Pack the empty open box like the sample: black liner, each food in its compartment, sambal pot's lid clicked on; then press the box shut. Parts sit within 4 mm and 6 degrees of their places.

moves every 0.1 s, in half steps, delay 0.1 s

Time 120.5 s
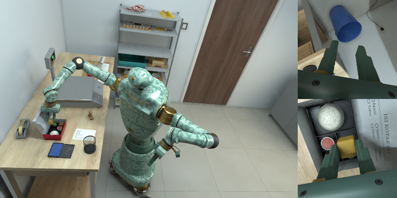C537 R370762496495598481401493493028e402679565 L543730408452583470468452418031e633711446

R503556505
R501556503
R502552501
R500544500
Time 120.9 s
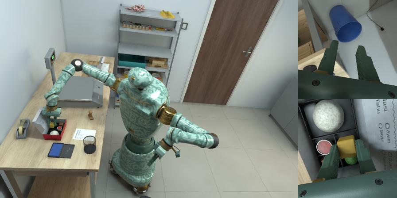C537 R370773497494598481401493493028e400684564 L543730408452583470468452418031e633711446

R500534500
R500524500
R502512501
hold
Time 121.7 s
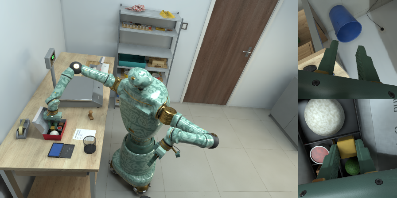C537 R370780497494598481401493493033e399687562 L543730408452583470468452418031e633711446

hold
hold
R500490500
R500480500
R500458500
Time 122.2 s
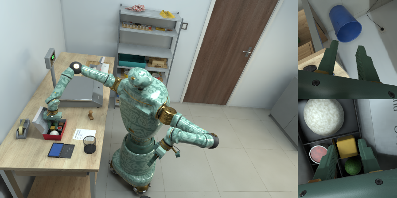C537 R370779497494598481401492493036e400686563 L543730408452583470468452418031e633711446

R501442503
R508440509500506500500
R513450519499514502500
R521454532499526504500
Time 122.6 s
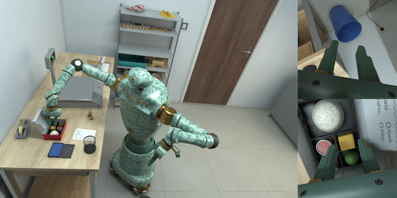C537 R371768498493598480400492496036e402680567 L543730408452583470468452418031e633711446

R528456544498534506500e523462553
R531458549498538506500
R529464553498538506500
R526468556499538504500
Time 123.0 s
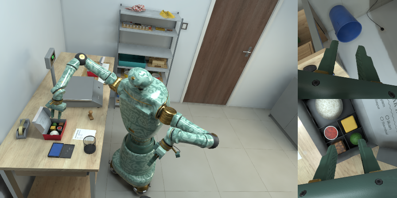C537 R377759507485597481403489520036e408672579 L543730408452583470468452418031e633711446

R526468558499538504500
R523470562498538506500
R521472565498538506500
R519474567499540504500
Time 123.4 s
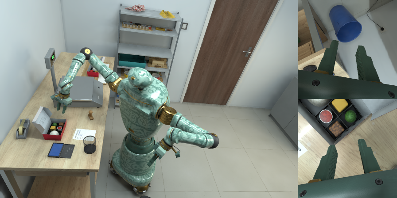C537 R382753519477596484412486545036e415666590 L543730408452583471468452418031e633711446

R516474570499540504500
R513476573500540506500
R512476577500538506503
R508478580498538506500e548494555
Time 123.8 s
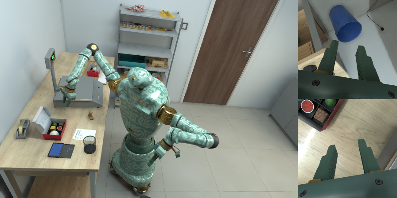C537 R385748533469595490428484568038e425661600 L543730408452583470468452418031e633711446

R503480585499538504500e548504561
R501484590499540504500e548512561
R499484592500540506503e551512558
R495484595500538506500e550520560
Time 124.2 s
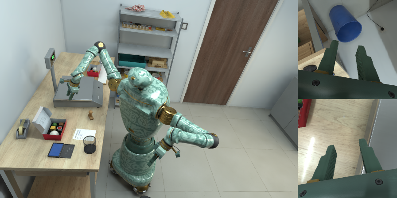C537 R386744551465594497450484585042e436663613 L543730408452583471468452418031e633711446

R494486599500538506503e552528560
R491490602499540504500e553532558
R490492606499540504500e552540556
R489492610500540506500e551542552
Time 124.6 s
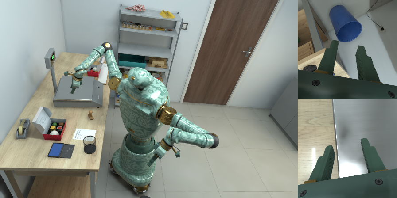C537 R384742571462592505476485596045e447670626 L543730408452583471468452418031e633711446

R489494610500540506504e551538543
R488496612500540506500e549536536
R488498613501538504500e547532529
R489498616499538504500e544520520
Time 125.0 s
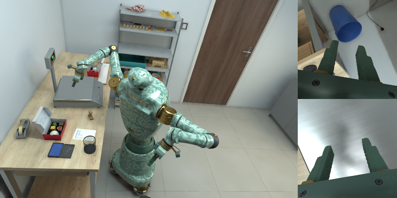C537 R382741593461591515504485599049e457678634 L543730408452583471468452418031e633711446

R491500617498540506503e540510513
R491502617500540506500e535506509
R493504615500540506500
R496506614500538506500
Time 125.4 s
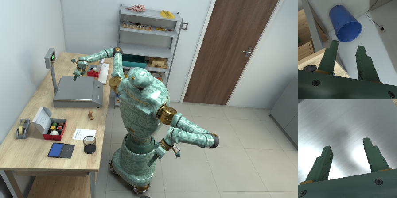C537 R380742617463590524531488594052e465681637 L543730408452583470468452418031e633711446

R500508613498538506500e520518510
R503512612498540506500e514530515
R503516610499540504500e508532513
R505522604501540504500
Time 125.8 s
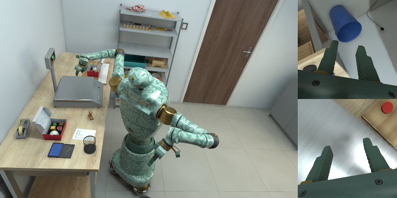C537 R380745639467589531556492582052e468686639 L543730408452583470468452418031e633711446

R506528600500538506500
R508534595500538506500
R507544590498540506500
R506556581498540506500
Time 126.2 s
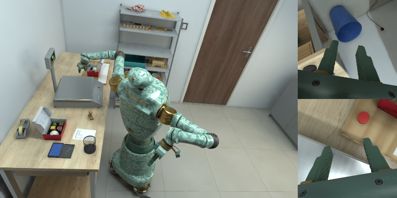C537 R381752659474589538577495564052e467692641 L543730408452583470468452418031e633711446

R503564572499538504500
R502570561501536504500e471548506
R499574550501534504500e469552505
R497566535501524504500
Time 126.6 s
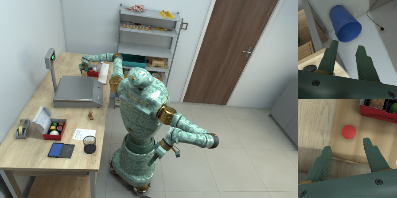C537 R382766672482589543591499541052e461702642 L543730408452583470468452418031e633711446

R497548522501512503500
R500526513
hold
R501498503500500500500
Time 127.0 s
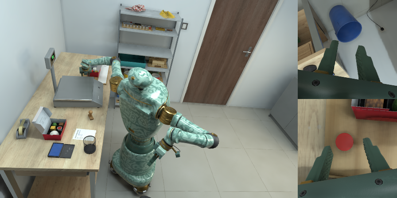C537 R381775676484588544594500534052e459706642 L543730408452583470468452418031e633711446

hold
R499502502
R491514508
R483528514500502500493
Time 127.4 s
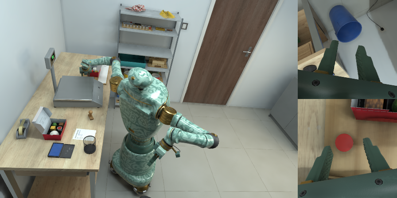C537 R381775677484588544594500534052e458706642 L543730408452583470468452418031e633711446

R484536516
R489534515500500500500
R495522509
hold
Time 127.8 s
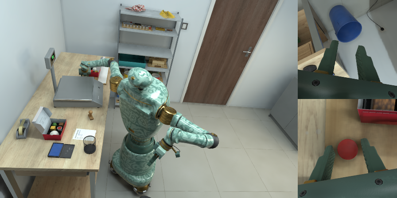C537 R378782680485588544594500533045e454711641 L543730408452583470468452418031e633711446

hold
hold
R500498500500500500488
hold
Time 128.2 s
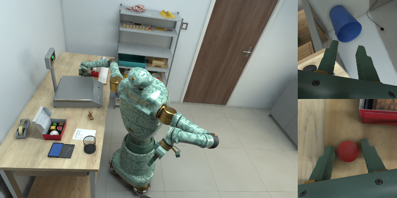C537 R378783680485588544594500533040e454711641 L543730408452583470468452418031e633711446

hold
hold
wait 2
R504474495
R506450487e516474503
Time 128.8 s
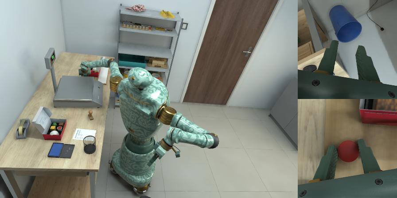C537 R378781679485588544594500533036e454709641 L543730408452583470468452418031e633711446

R506438481e518468502
R505438478
R505424472500498500500
R506406462500496500500
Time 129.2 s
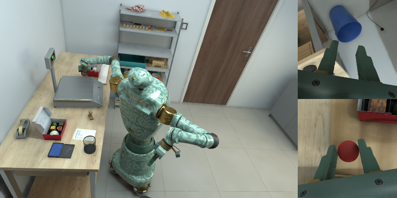C537 R379767675484588544594500534036e458701641 L543730408452583470468452418031e633711446

R505400451500492500500e521440492
R501404442499490497500e518448491
R499412430499486497500
R500420420499484497500
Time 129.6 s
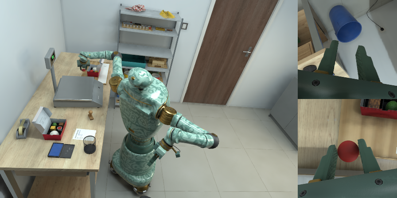C537 R380747663482588543591499540036e462689640 L543730408452583470468452418031e633711446

R500430412499482497500
R500438406499480497500
R498446399499478497500
R499452395499476496500e495476488
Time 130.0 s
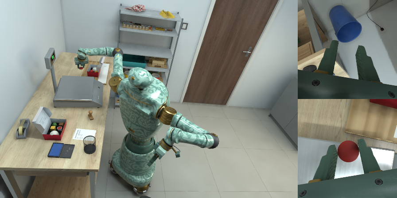C537 R380733643477589540585498553036e463680636 L543730408452583470468452418031e633711446

R500460393499474496500e487496496
R500464393499472496500e479512502
R501470391497470497500e471512499
R502474387497470497500e466502494
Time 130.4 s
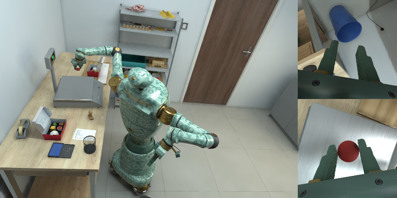C537 R380725621472589535573496568036e460680635 L543730408452583470468452418031e633711446

R502480385497468495500e460494487
R500484385499466496500
R500490385499464496500
R501494383497462495500
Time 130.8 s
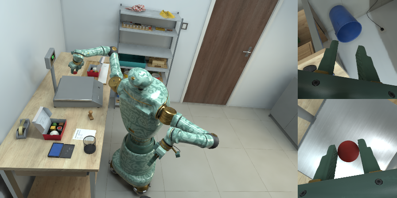C537 R380721597467590528554494584036e451678632 L543730408452583470468452418031e633711446

R502500385497462495500
R502504387497462495500
R501510389497462497500
R502514394497460497500
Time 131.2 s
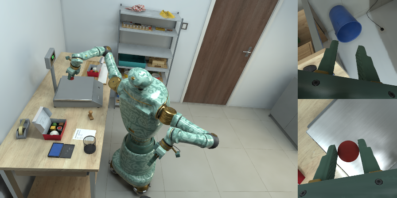C537 R381722573464591518530493595036e438678626 L543730408452583470468452418031e633711446

R503520396497460495500
R502522400497460495500
R499526401495460494500
R501528404495460494500
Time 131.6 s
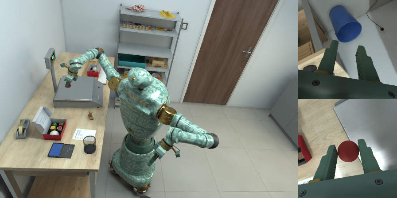C537 R381726553463593507502493600036e424681618 L543730408452583470468452418031e633711446

R500532406497462495500
R501536408497462497500
R501540410497460497500
R500544412497460495500
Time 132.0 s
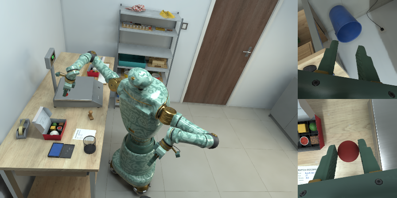C537 R382734534466594497474494597036e413685607 L543730408452583470468452418031e633711446

R502550413497462495500
R502554415495462494500
R500558418495460494500
R502566421495460494500
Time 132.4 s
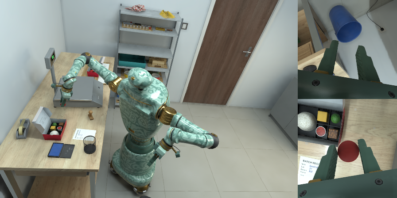C537 R382745517472595488449496586036e407683594 L543730408452583470468452418031e633711446

R501576423495462496500
R501582429495462496500
R500580439497466497500
R500568454497474497500
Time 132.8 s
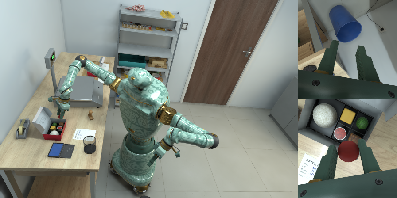C537 R382761502479596480428498570036e402685580 L543730408452583470468452418031e633711446

R498542472497484497500
hold
hold
R499498502
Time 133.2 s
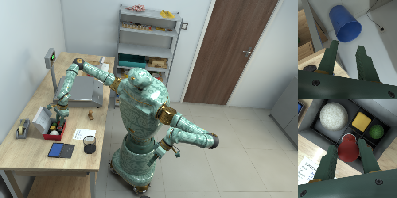C537 R382767498481596478424500565036e400686577 L543730408452583470468452418031e633711446

R498500499
R492508491
R486516485
R489526488
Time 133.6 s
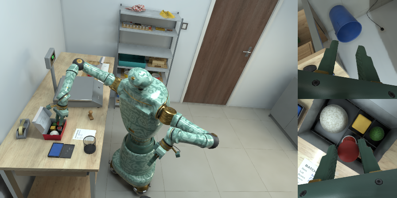C537 R381768497481596478424500565036e400687574 L543730408452583470468452418031e633711446

R495530494
R500530500
R500524500
R500512500
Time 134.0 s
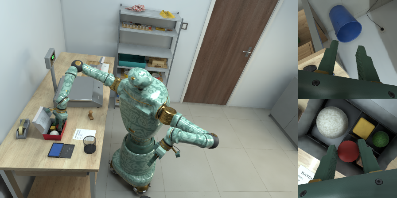C537 R380774496481596478424500565036e399689572 L543730408452583470468452418031e633711446

hold
hold
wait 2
R500508500
R501514503
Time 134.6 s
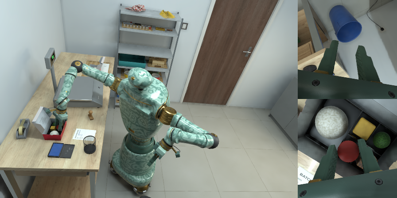C537 R380775496481596478424500565036e399690572 L543730408452583470468452418031e633711446

R503510505
R505502506500500500504
hold
hold
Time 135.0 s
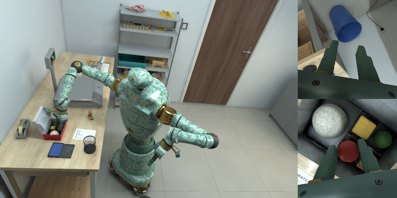C537 R381777497481596478424500565040e399690572 L543730408452583470468452418031e633711446

hold
R500498500500500500494
R501486503506500495500
R503474505512500489489
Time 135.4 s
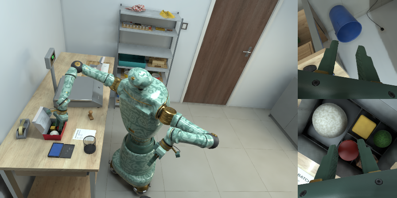C537 R381776497482596479424500565034e399689571 L543730408452583470468452418031e633711446

R503472505517500484500
R503478505522500482489
R505484506525500481500
R505486504522500482500
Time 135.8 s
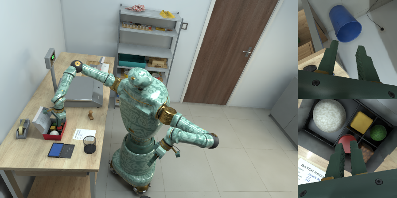C537 R381771498495600494424500565011e400686565 L543730408452583470468452418031e633711446

R504490501512500487500
hold
hold
hold
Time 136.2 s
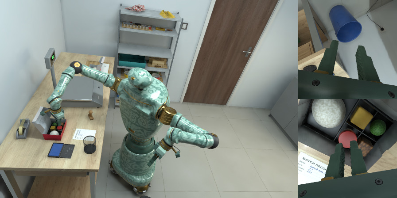C537 R382770498501600499424501565011e400685561 L543730408452583470468452418031e633711446

R501522503
R501544503e492524493
R501546503e492526493
R500530500e495516494
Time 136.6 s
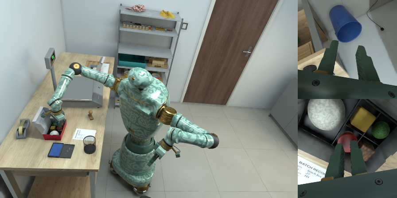C537 R382777498501600499424501565011e399689560 L543730408452583470468452418031e633711446

R502522501e497510495
R502522501e495514494
R501522503
R501520503
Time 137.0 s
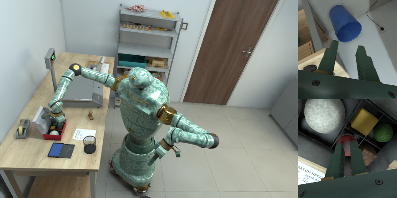C537 R382778498499600499424500565012e399690560 L543730409452583470468452418031e633711446

R501506503
R499488502
R499464502
R500444500500500500500
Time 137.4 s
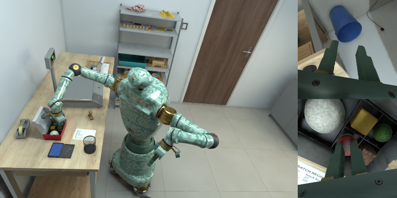C537 R381775498500600499424501565011e399688561 L543730408452583470468452418031e633711446

R502458501
hold
hold
hold
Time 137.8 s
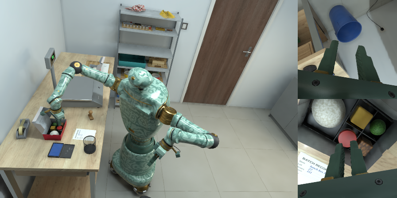C537 R382770498500600500424500565011e400686561 L543730408452583470468452418031e633711446

R499480502497502501500
R497460501495502503500
R490440499487504507500
R482428498481508509503
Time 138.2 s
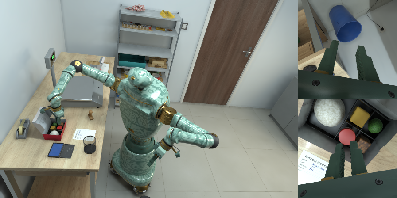C537 R381763498498600495425502566011e401683565 L543730408452583470468452418031e633711446

R471418497474512511500
R463416499471512512492e507498563
R450420499471512512500e505506556
R441428500471512512495e504510547
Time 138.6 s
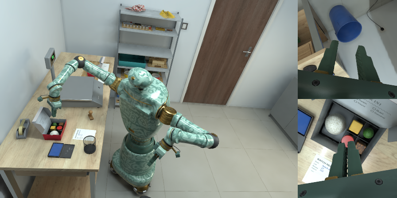C537 R373746498489596476430510571003e402682578 L543730408452583470468452418031e633711446

R431442499471512512500e502516540
R427456500471512512500
R425474499471512512500
R427488498473512513500
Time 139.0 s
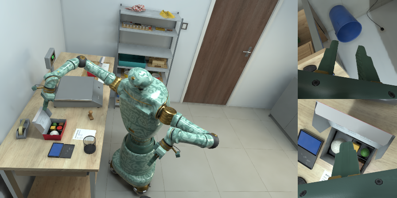C537 R358737498478588458435519574000e402686585 L543730408452583470468452418031e633711446

R434498498475512513500
R442504499476510511500
R463504499
R485502500495502503500
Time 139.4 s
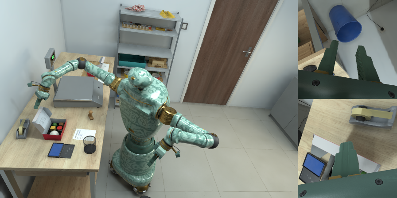C537 R346737497469579447439526575000e401691588 L543730408452583470468452418031e633711446

hold
hold
hold
hold
R495518488
